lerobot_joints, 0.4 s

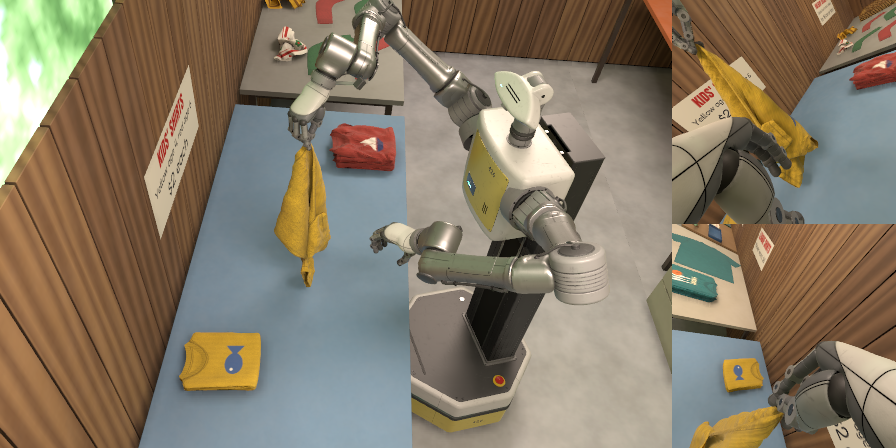R joints 120 61 -81 104 103 -66 41, 624 -64 573, 0 0 -100, 84 55 0, 0, tips 21 62 128, 29 62 137, 5 45 129, -11 52 132. L joints 136 86 -146 133 -53 11 154, 441 159 343, 9 -14 -99, -53 83 -17, 49, tips 13 -18 134, 25 -84 135, 7 -84 135, -12 -84 131. Torso joints 743. Base. Camera 877 1109 1590, -19 -64 -74, -97 23 4
{"right_j1.pos": 120.3, "right_j2.pos": 60.6, "right_j3.pos": -81.3, "right_j4.pos": 104.1, "right_j5.pos": 103.2, "right_j6.pos": -66.1, "right_j7.pos": 40.7, "right_grip.pos": 0, "right_thumb_x.pos": 21.0, "right_thumb_y.pos": 61.8, "right_thumb_z.pos": 127.7, "right_index_x.pos": 28.7, "right_index_y.pos": 62.0, "right_index_z.pos": 136.6, "right_middle_x.pos": 5.3, "right_middle_y.pos": 45.2, "right_middle_z.pos": 129.5, "right_ring_x.pos": -11.3, "right_ring_y.pos": 51.6, "right_ring_z.pos": 131.6, "left_j1.pos": 136.0, "left_j2.pos": 85.7, "left_j3.pos": -146.0, "left_j4.pos": 133.2, "left_j5.pos": -53.4, "left_j6.pos": 10.9, "left_j7.pos": 154.1, "left_grip.pos": 47, "left_thumb_x.pos": 13.3, "left_thumb_y.pos": -18.3, "left_thumb_z.pos": 134.2, "left_index_x.pos": 25.0, "left_index_y.pos": -83.7, "left_index_z.pos": 135.5, "left_middle_x.pos": 6.6, "left_middle_y.pos": -83.8, "left_middle_z.pos": 135.4, "left_ring_x.pos": -11.7, "left_ring_y.pos": -84.0, "left_ring_z.pos": 131.4, "t1.pos": 742.9, "forward.pos": 0.0, "left.pos": 0.0, "turn_left.pos": 0.0}

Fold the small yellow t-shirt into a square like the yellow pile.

{"right_j1.pos": 120.3, "right_j2.pos": 60.6, "right_j3.pos": -81.3, "right_j4.pos": 104.1, "right_j5.pos": 103.2, "right_j6.pos": -66.2, "right_j7.pos": 40.7, "right_grip.pos": 0, "right_thumb_x.pos": 23.4, "right_thumb_y.pos": 86.6, "right_thumb_z.pos": 109.7, "right_index_x.pos": 19.8, "right_index_y.pos": 32.7, "right_index_z.pos": 122.5, "right_middle_x.pos": 5.3, "right_middle_y.pos": 44.5, "right_middle_z.pos": 128.9, "right_ring_x.pos": -11.3, "right_ring_y.pos": 52.4, "right_ring_z.pos": 131.6, "left_j1.pos": 136.0, "left_j2.pos": 85.7, "left_j3.pos": -146.0, "left_j4.pos": 133.2, "left_j5.pos": -53.4, "left_j6.pos": 10.9, "left_j7.pos": 154.1, "left_grip.pos": 47, "left_thumb_x.pos": 12.7, "left_thumb_y.pos": -18.2, "left_thumb_z.pos": 134.2, "left_index_x.pos": 25.0, "left_index_y.pos": -83.8, "left_index_z.pos": 135.5, "left_middle_x.pos": 6.6, "left_middle_y.pos": -83.9, "left_middle_z.pos": 135.3, "left_ring_x.pos": -11.7, "left_ring_y.pos": -84.2, "left_ring_z.pos": 131.5, "t1.pos": 742.9, "forward.pos": 0.0, "left.pos": 0.2, "turn_left.pos": 0.0}
